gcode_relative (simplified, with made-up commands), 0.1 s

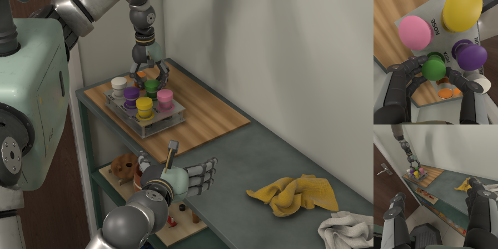R 386 -43 318, 15 94 -30, 97 -19 -13, 126, tips 0 -75 145, 23 74 147, 0 74 147, -23 74 147. L 251 610 111, 5 0 -100, -98 -18 -5, 43, tips 0 26 144, 23 -24 146, 0 -34 147, -23 -23 146. Base. Camera 481 -1030 1122, -6 81 -58, 100 6 -2

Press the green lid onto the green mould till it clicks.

T2 G91 G1 X-0.1 Y-0.1 Z0.6 A0.0 B0.0 C0.0 S43.9
T2 M100 (thumb) 0.0 3.1 0.5
T2 M100 (index) 0.0 -1.6 0.0
T2 M100 (middle) 0.0 -2.0 0.0
T2 M100 (ring) 0.0 -1.6 0.0
